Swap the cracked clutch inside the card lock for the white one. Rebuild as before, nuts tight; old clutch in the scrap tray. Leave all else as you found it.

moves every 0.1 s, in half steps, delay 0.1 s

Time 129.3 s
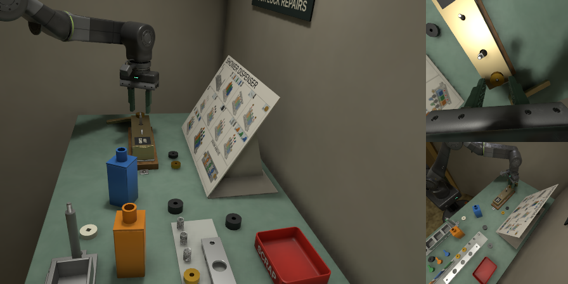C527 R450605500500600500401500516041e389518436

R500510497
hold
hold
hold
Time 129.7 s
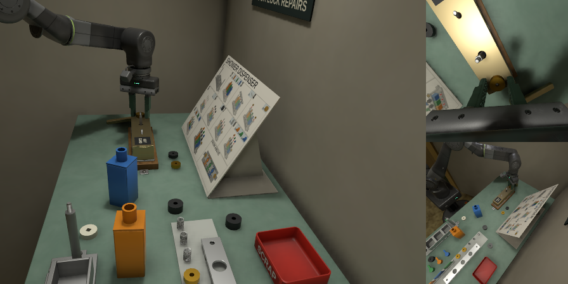C527 R450608500499600500401499516026e389519437

hold
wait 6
R500498497501470499500
R500498497501438499500
R500498497501410499500
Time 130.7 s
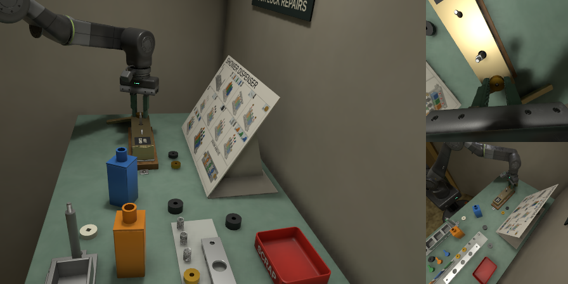C527 R450608500500600500400500502025e389519437

R500498497500394500500
R500498497500386500500
R500498497500384500500
R500498497500384500500
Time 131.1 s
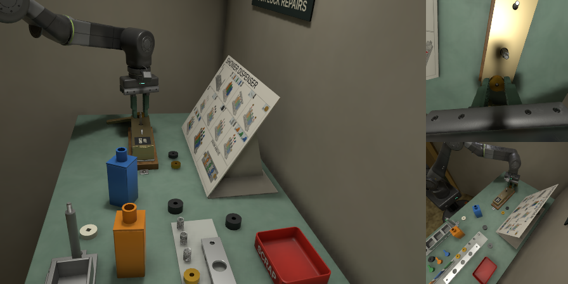C527 R450608500500600500427500432025e389519437

R500498497501384501500
R500498497501384501500
R500498497500384500500
R500498497500384500500
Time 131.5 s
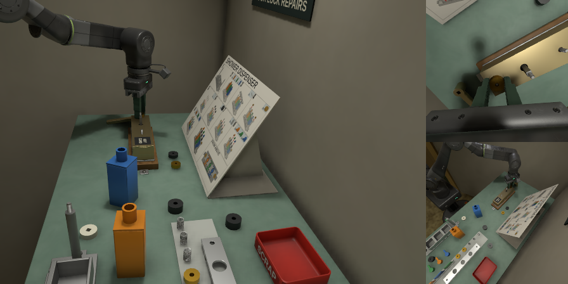C527 R450608500500600500493500400025e389519437

R500498497500386500500
R500498497500386500500
R500498497500384500500
R500498497500384500500
